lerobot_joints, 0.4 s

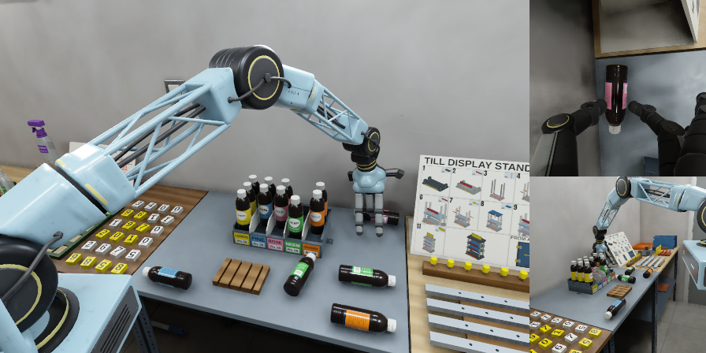R joints 38 67 -7 61 2 34 158, 761 -650 73, 18 -27 -95, -92 30 -26, 36, tips 0 -31 176, 30 124 157, 0 28 178, -30 125 157. Torso joints 606. Base. Camera -228 -406 717, 88 11 -47, 9 -99 -6
{"j1.pos": 38.0, "j2.pos": 67.1, "j3.pos": -7.1, "j4.pos": 60.6, "j5.pos": 2.3, "j6.pos": 34.1, "j7.pos": 158.0, "grip.pos": 23, "thumb_x.pos": 0.0, "thumb_y.pos": -30.6, "thumb_z.pos": 175.6, "index_x.pos": 30.3, "index_y.pos": 124.5, "index_z.pos": 157.0, "middle_x.pos": 0.0, "middle_y.pos": 28.3, "middle_z.pos": 177.9, "ring_x.pos": -30.3, "ring_y.pos": 125.0, "ring_z.pos": 156.8, "t1.pos": 606.0, "forward.pos": 0.0, "left.pos": 0.0, "turn_left.pos": 0.0}

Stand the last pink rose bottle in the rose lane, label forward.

{"j1.pos": 38.0, "j2.pos": 67.6, "j3.pos": -7.2, "j4.pos": 60.2, "j5.pos": 2.3, "j6.pos": 34.1, "j7.pos": 158.1, "grip.pos": 23, "thumb_x.pos": 0.0, "thumb_y.pos": -30.3, "thumb_z.pos": 175.5, "index_x.pos": 30.3, "index_y.pos": 123.9, "index_z.pos": 157.4, "middle_x.pos": 0.0, "middle_y.pos": 28.6, "middle_z.pos": 177.8, "ring_x.pos": -30.3, "ring_y.pos": 124.9, "ring_z.pos": 156.8, "t1.pos": 605.8, "forward.pos": 0.0, "left.pos": 0.0, "turn_left.pos": 0.0}
